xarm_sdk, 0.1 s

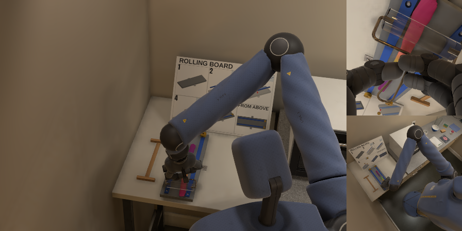R 654 122 62, 44 -14 -89, -2 99 -17, 0, tips 0 -13 160, 15 2 153, -15 10 162. Base. Camera -790 327 1527, 77 -9 -63, -12 -99 0
arm.set_servo_cartesian([653.8, 122.4, 62.3, -169.1, 25.4, -173.8])
arm.set_gripper_position(0)
arm.move_thumb(0.0, -13.0, 159.9)
arm.move_index(15.2, 1.9, 153.3)
arm.move_middle(-15.2, 9.8, 161.8)
base.move(0.0, 0.0, 0.0)

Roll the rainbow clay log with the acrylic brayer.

arm.set_servo_cartesian([657.2, 120.9, 58.9, -168.8, 26.1, -173.6])
arm.set_gripper_position(2)
arm.move_thumb(0.0, -7.1, 155.8)
arm.move_index(15.2, 7.8, 160.2)
arm.move_middle(-15.2, 3.8, 156.8)
